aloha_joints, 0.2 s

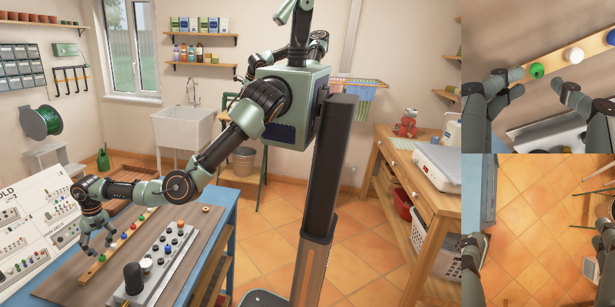R joints 2 119 137 -95 61 -58, 434 -368 444, 41 -15 -90, 32 -90 29, 126, tips 0 -75 146, 12 74 147, -12 74 147. L joints 28 29 55 26 -86 59, 526 491 79, 0 -1 -100, -25 -97 1, 30, tips 0 24 145, 12 -23 147, -12 -23 147. Torso joints 907. Base. Camera -192 910 745, 43 -81 -39, -88 -48 3
[0.480, 0.507, 0.962, 0.452, -1.508, 1.034, 0.23, 0.000, 0.024, 0.145, 0.012, -0.023, 0.147, -0.012, -0.023, 0.147, 0.027, 2.070, 2.397, -1.658, 1.064, -1.020, 1.00, 0.000, -0.075, 0.146, 0.012, 0.074, 0.147, -0.012, 0.074, 0.147, 0.907, 0.000, 0.000, 0.000]

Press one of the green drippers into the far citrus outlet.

[0.479, 0.506, 0.963, 0.451, -1.506, 1.036, 0.24, 0.000, 0.024, 0.145, 0.012, -0.023, 0.147, -0.012, -0.024, 0.147, 0.023, 2.075, 2.394, -1.656, 1.058, -1.020, 1.00, 0.000, -0.075, 0.146, 0.012, 0.074, 0.147, -0.012, 0.074, 0.147, 0.907, 0.000, 0.000, 0.000]
